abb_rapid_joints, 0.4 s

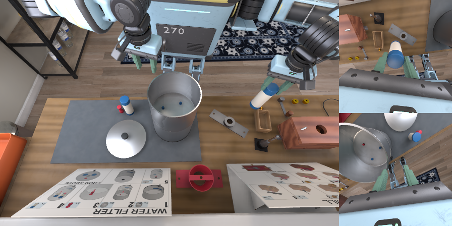R joints 131 33 -87 110 -64 97 -89, 389 -113 349, -7 1 -100, -19 -98 0, 44. L joints 122 70 -83 122 103 -103 41, 382 332 297, -1 0 -100, -22 -98 0, 42. Torso joints 459. Base. Camera 754 14 750, -45 -6 -89, -13 99 0
T_ROB_R: MoveAbsJ [131.3,33.1,-86.9,110.3,-63.8,97.2,-89.3], vmax, fine, tool0;
T_ROB_R: g_MoveTo 44.5;
T_ROB_L: MoveAbsJ [121.5,70.1,-83.0,122.0,103.3,-103.1,41.0], vmax, fine, tool0;
T_ROB_L: g_MoveTo 42.3;
Set_torso [459.3];
Set_base [0.0,0.0,0.0];

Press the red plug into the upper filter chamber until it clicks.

T_ROB_R: MoveAbsJ [130.1,40.6,-89.0,113.5,-64.7,95.4,-77.3], vmax, fine, tool0;
T_ROB_L: MoveAbsJ [121.6,70.1,-83.0,122.0,103.4,-103.2,41.0], vmax, fine, tool0;
T_ROB_L: g_MoveTo 32.4;
